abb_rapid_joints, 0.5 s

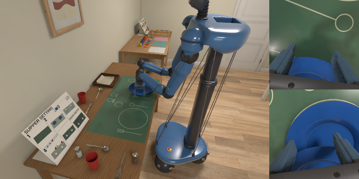R joints -3 8 101 -7 -108 -100, 485 -220 831, 2 -12 -99, -98 -18 0, 77. L joints -31 12 96 -6 -112 -51, 441 27 828, -2 12 -99, 98 17 0, 75. Torso joints 675. Base. Camera 168 1216 1719, 22 -80 -56, -97 -26 -1
T_ROB_R: MoveAbsJ [-3.3,8.2,100.7,-7.3,-108.1,-99.6], vmax, fine, tool0;
T_ROB_R: g_MoveTo 76.7;
T_ROB_L: MoveAbsJ [-30.6,11.8,95.6,-5.7,-111.9,-51.3], vmax, fine, tool0;
T_ROB_L: g_MoveTo 75.4;
Set_torso [674.5];
Set_base [0.0,0.0,0.0];

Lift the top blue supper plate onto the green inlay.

T_ROB_R: MoveAbsJ [-7.4,8.8,99.8,-5.9,-108.3,-94.9], vmax, fine, tool0;
T_ROB_R: g_MoveTo 76.2;
T_ROB_L: MoveAbsJ [-27.2,10.0,98.0,-4.9,-111.3,-54.3], vmax, fine, tool0;
Set_base [0.1,-0.1,0.0];
